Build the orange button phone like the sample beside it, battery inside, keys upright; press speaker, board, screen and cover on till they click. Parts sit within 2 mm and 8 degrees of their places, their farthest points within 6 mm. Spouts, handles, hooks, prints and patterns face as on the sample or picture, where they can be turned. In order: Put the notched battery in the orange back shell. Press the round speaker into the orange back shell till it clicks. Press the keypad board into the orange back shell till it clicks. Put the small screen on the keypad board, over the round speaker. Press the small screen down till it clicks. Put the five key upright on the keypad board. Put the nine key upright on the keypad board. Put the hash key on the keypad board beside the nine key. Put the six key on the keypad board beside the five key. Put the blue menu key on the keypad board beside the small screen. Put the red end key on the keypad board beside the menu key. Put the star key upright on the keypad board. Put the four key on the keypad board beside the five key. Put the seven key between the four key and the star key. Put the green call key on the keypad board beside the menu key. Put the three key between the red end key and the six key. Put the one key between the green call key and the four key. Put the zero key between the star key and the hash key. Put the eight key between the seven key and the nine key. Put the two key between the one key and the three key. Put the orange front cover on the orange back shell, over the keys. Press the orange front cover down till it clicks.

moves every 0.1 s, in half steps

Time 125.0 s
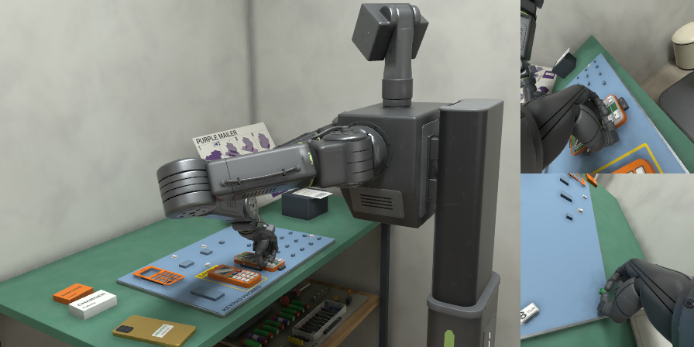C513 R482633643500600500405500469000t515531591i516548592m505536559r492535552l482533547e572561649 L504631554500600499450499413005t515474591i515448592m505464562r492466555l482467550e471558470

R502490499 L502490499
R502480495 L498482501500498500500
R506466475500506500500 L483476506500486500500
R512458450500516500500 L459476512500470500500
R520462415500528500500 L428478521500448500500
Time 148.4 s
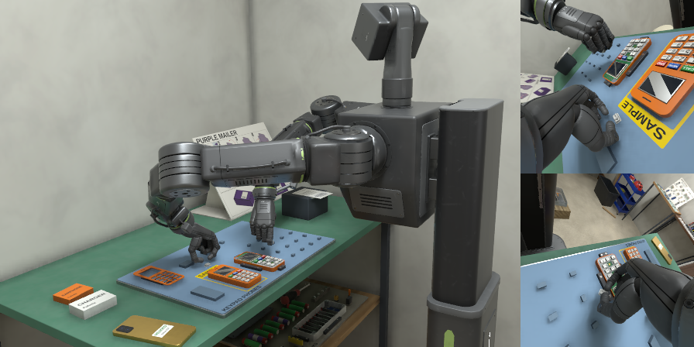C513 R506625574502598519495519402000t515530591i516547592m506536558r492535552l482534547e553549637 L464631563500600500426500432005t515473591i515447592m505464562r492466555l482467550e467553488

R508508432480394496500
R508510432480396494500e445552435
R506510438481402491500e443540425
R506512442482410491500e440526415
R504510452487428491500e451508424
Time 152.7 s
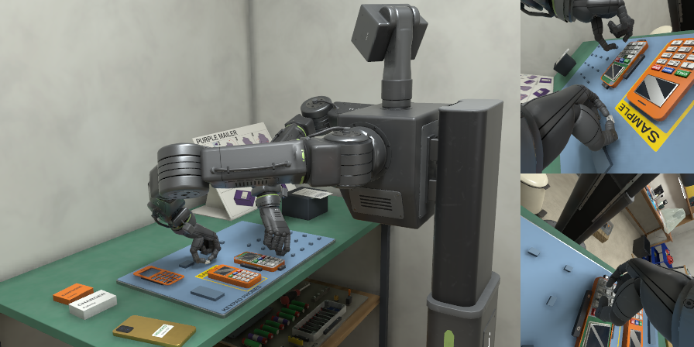C513 R508626563469595503553520418009t515524591i515555592m506536562r492535555l482533550e546548630 L465631562500600500426500432002t514472591i515450592m505464559r491466553l482467548e467553486

R525476544496550562500r500499501e561402544 L504496500501500502500
R529480539498550552500e562454548 L513488499503498516500
R528482540500552542500e572524563 L523472498509494533500
R522486538499552531500e570564564 L537468498511494546500e507440463
R513488538500548520500 L546470498513492551500e509436472
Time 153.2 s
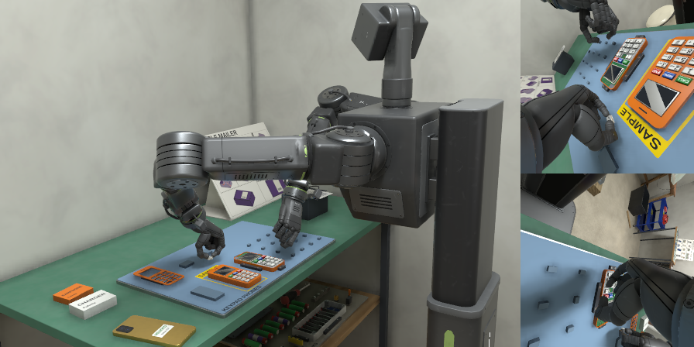C513 R512622572445581520513532406009t515524591i515555592m506536562r492534556l482533550e560542642 L468627561482598504429490430002t514472591i515450592m505464559r491466553l482467548e468547482

R507492534501544511500 L548476499514492553500e509430491
R506494532499540503500 L552482498514494553500e507440501
R508498536494542492500 L563486497513494551500e503484496
R510500544487550482500 L572486499512492554500
R511504552477558469500 L577486504512486545500
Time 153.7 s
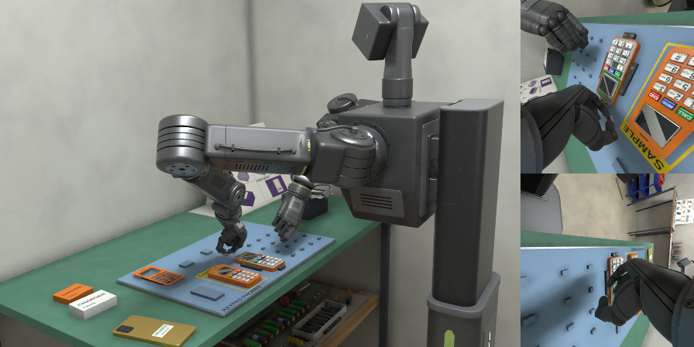C513 R514622580453582532487529405009t515524591i515555592m506536562r492534556l482533550e568548647 L477625560451587508438472426002t514472591i515450592m505464559r491466553l482467548e469540480

R510506559463562460500 L577486508511482528500
R509508562452562454500 L575492509507480497500
R508508560443560454500 L573502505500480462500
R507508552444552460500 L572512502495482434500
R503506540453540471500 L564518499493484415500
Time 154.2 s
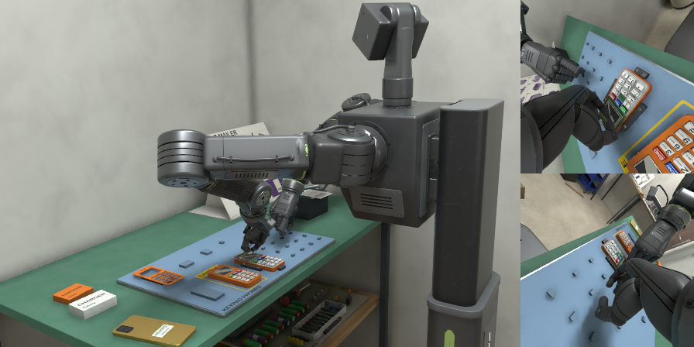C513 R517624592494599511451506413009t515524591i515555592m506536562r492534556l482533550e580549652 L494625561460591503447479418002t514472591i515450592m505464559r491466553l482467548e468547482

R504504527467526482500 L551518500496486416500e500506487
R502502514482514491500e519514507 L536514501499488428500e500518487
L523512502502490448500e501520488
L512510501
hold
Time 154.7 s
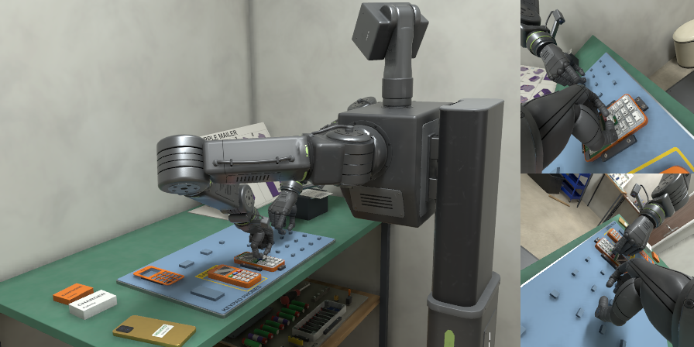C513 R518625594500600500444500417009t515524591i515555592m506536562r492534556l482533550e585552654 L501628561499600500448499415002t514472591i515450592m505464559r491466553l482467548e468549480

L503504501
hold
hold
hold
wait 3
R501500497 Lt501497498m500500499r500499499l500499499
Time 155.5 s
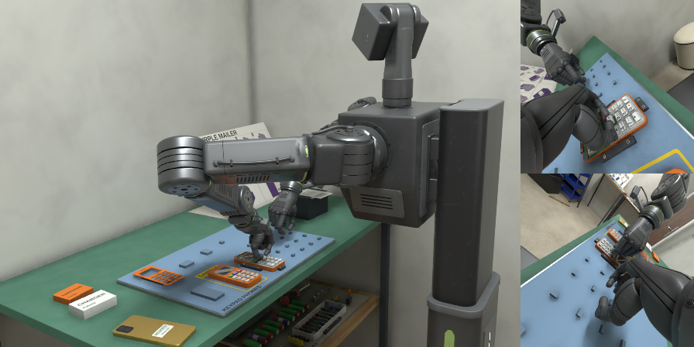C513 R518625594500600500444500417009t515524591i515555592m506536562r492534556l482533550e585552654 L501629561500600500448500415002t514472591i515450592m505464559r491466553l482467548e468550480

hold
hold
hold
L503500496499502498500
L503502496498504496500
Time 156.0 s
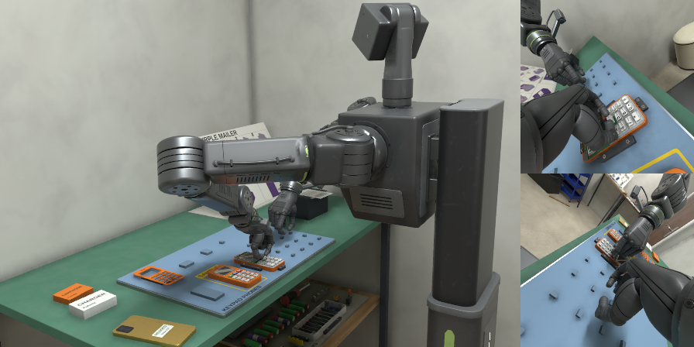C513 R518625594500600500444500417009t515524591i515555592m506536562r492534556l482533550e584552654 L501629561500600500448500415002t515472590i515450592m505464558r491465552l482466547e468550480

L503506496
L502506499t500498499
L502504499t500499500i500501500
Lt500501500i500499500
Lt500502500i500498500
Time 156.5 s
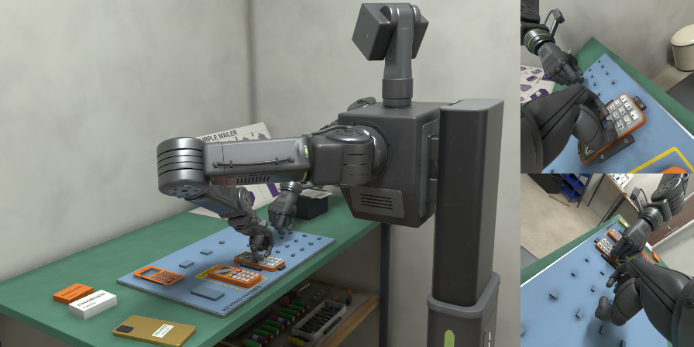C513 R518625594500600500444500417009t515524591i515555592m506536562r492534556l482533550e584552654 L501630561501600499446500416002t515472591i515450592m505464558r491465552l482466547e468550480

Lt500503500i500497500
Lt500501500m500500502r500500501l500500501
hold
Lm500500501
hold
Li499499500
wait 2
Li500499499
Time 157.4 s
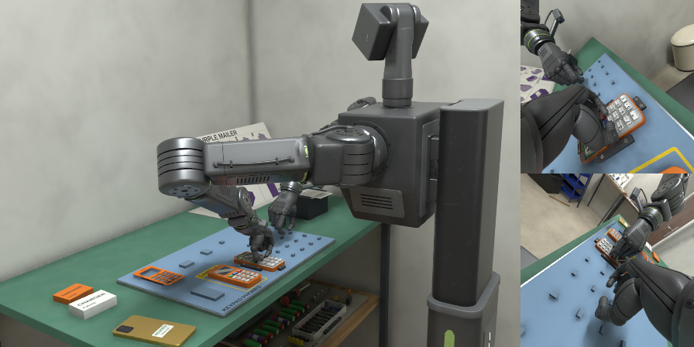C513 R518625594500600500444500417009t515524591i515555592m506536562r492534556l482533550e584552654 L501630561501600499446500416005t515473590i515447592m505464560r491465553l481466548e468550480

hold
L502496499m500500501r500501501
L502488499i500501500r500500501l500500501
L494476496t499506500i499495500m500500502r500500502
L474468492t499512500i499490500
L446466483500502500500t497516501i498485500l501500501
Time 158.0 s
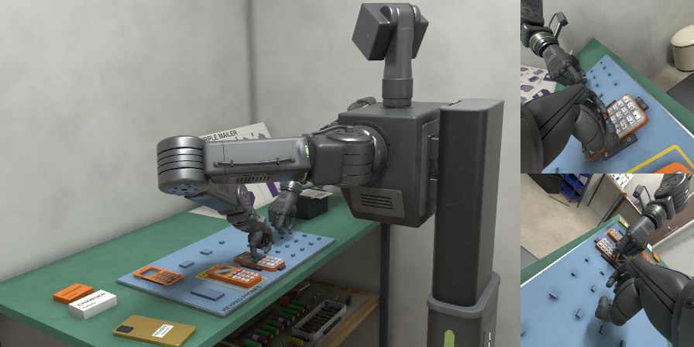C513 R518625594500600500444500417009t515524591i515555592m506536562r492534556l482533550e584552654 L500627560501600499446500416013t514478591i514442591m505464561r491466554l481466549e468549479

L416470476t498518506i498483506m500500501r500501501
L390476468t499516510i499486510
L375482464500502500500i500492509l500501500
L365488462t500505505i500495505e508512470
L361494459501502502500t500502502i500498502l500501500e506510484
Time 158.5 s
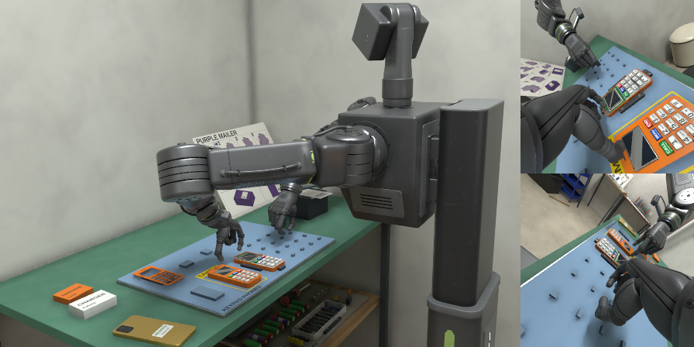C513 R518625594500600500444500417009t515524591i515555592m506536562r492534556l482533550e584552654 L478623555502600499445500416044t513500601i512422602m505464562r491467555l482467549e471551469

L360498460l501500501
L360504460502502504500
L365508462
L372512463
L390514468499502503500
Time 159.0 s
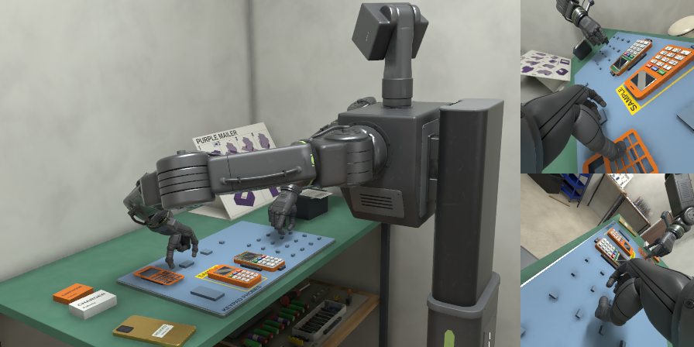C513 R518625594500600500444500417009t515524591i515555592m506536562r492534556l482533550e584552654 L450623547501600500444501417045t513500602i512421603m505464562r491467556l482467550e471555470

L413516475
L441516483499502503500
L469516490
L488512497
hold
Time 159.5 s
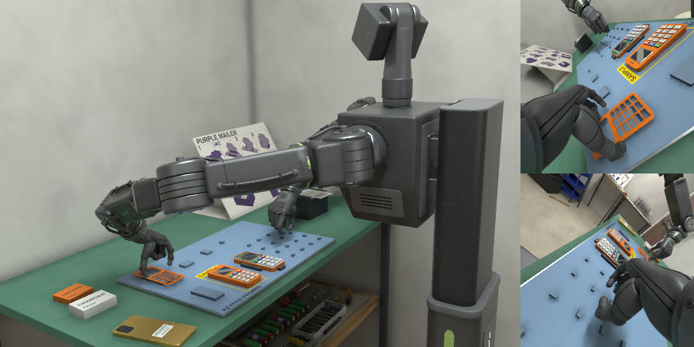C513 R518625594500600500444500417009t515524591i515555592m506536562r492534556l482533550e584552654 L438627544501600500444500417045t513500602i512421603m505464562r491467556l482467550e469558475

hold
hold
hold
Lt500501501i501499501m500500503
Lt500504502i503495502m499497517
Lt500507502i505492502m498482534
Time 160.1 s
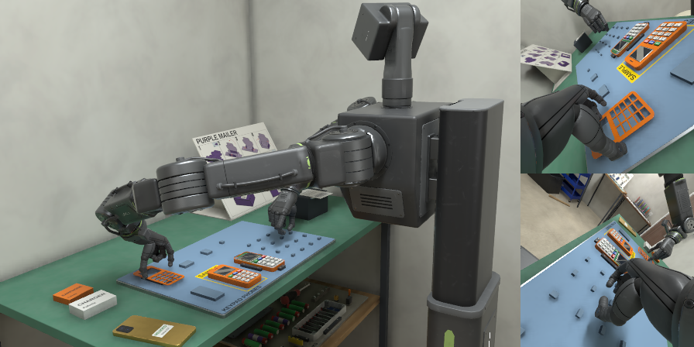C513 R518625594500600500444500417009t515524591i515555592m506536562r492534556l482533550e584552654 L437627544500600500444500417050t513503603i514417604m505463573r491467556l482467550e469559476

Lt500507501i506493501m500455538
Lt500506500i505496500m501453525
Lm502464508
Li501499500m501483500
hold
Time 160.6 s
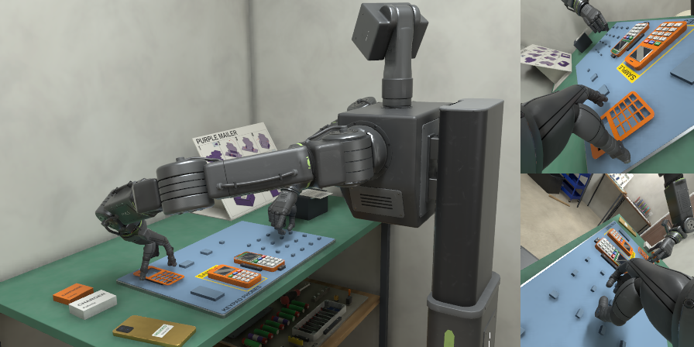C513 R518625594500600500444500417009t515524591i515555592m506536562r492534556l482533550e584552654 L437627544500600500444500417080t513510603i520411604m505411605r491467556l482467550e469559476

Lt500499501i500502501m500503500
L502500499t500493501i500505501m500506500
L502502499t500490501m500505500e499494507
L503506501t500495501i500505500m500505500
L503506501500502500500i500504500m500505500
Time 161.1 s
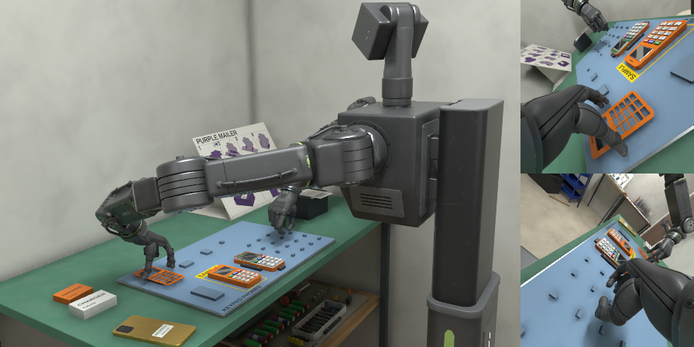C513 R518625594500600500444500417009t515524591i515555592m506536562r492534556l482533550e584552654 L437628544500600500444500417072t512503605i520418606m505418605r491467556l482467550e469558476

L503508501i500504500
L503506501
L503506501t500499499
L503506501t500499500m500501500
Lt500498500i500501500m500502500r500499499l500500499
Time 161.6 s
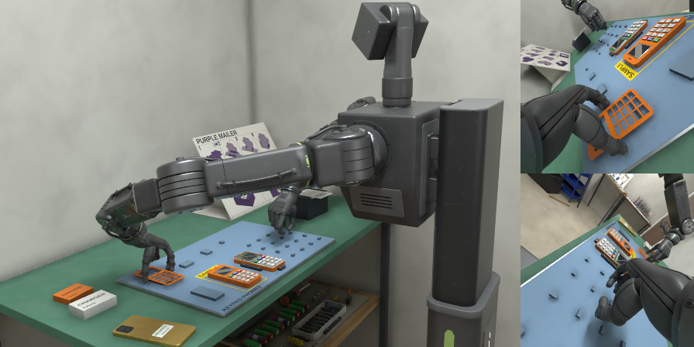C513 R518625594500600500444500417009t515524591i515555592m506536562r492534556l482533550e584552654 L437630544500600500443500418068t513502605i520421606m505421605r491467556l482467550e469559477

Lt500499500i500499500m500501500r500499500l500501500
Lt500497500i500501500m500501500r500500499l500500499
Lt500499500m500502500r500500501l500500501
Lt500496500i500504500m500505500
Lt500496500i500504500m500505500
Li500504500m500505500
Lt500497500i500504500m500505500
